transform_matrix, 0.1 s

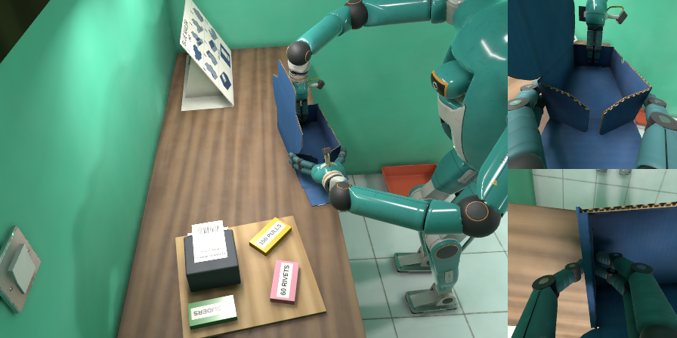R 564 -126 37, -1 -1 -100, -16 99 -1, 8, tips 0 -14 145, 12 13 145, -12 9 146. L 531 85 49, 15 -96 -23, -99 -16 2, 126, tips 0 81 142, 12 -75 145, -12 -75 146. Base. Camera 694 1060 907, 2 -73 -68, -100 3 -6
right matrix: -0.988 -0.157 -0.005 0.564 -0.157 0.988 -0.008 -0.126 0.006 -0.007 -1.000 0.037; gripper: 0.008; thumb: 0.000 -0.014 0.145; index: 0.012 0.013 0.145; middle: -0.012 0.009 0.146
left matrix: 0.055 -0.987 0.149 0.531 -0.220 -0.158 -0.963 0.085 0.974 0.020 -0.226 0.049; gripper: 0.126; thumb: 0.000 0.081 0.142; index: 0.012 -0.075 0.145; middle: -0.012 -0.075 0.146
base: 0.000 0.000 0.000

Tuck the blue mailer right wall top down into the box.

right matrix: -0.988 -0.155 0.000 0.563 -0.155 0.988 -0.007 -0.125 0.002 -0.007 -1.000 0.037; gripper: 0.000; thumb: 0.000 -0.006 0.142; index: 0.012 0.010 0.145; middle: -0.012 0.004 0.145
left matrix: 0.057 -0.986 0.156 0.531 -0.220 -0.165 -0.961 0.085 0.974 0.020 -0.227 0.049; thumb: 0.000 0.081 0.141; middle: -0.012 -0.075 0.147
